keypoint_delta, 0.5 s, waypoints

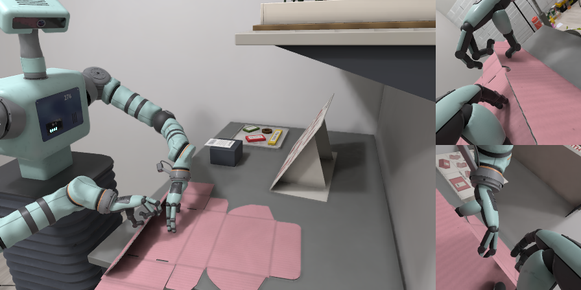R -201 519 708, 52 85 -1, 85 -52 -3, 27, tips 13 12 90, 13 68 91, 5 37 63. L -148 565 780, 0 100 -2, 12 2 99, 81, tips 15 5 102, 18 -89 104, 3 -92 105. Base. Camera 578, -1 39 92, 100 3 0

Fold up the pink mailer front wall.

R403512523544478498538455498t500499500i500500500m500500500 L498509501499499498499502507t500502501m504506502 B500500500
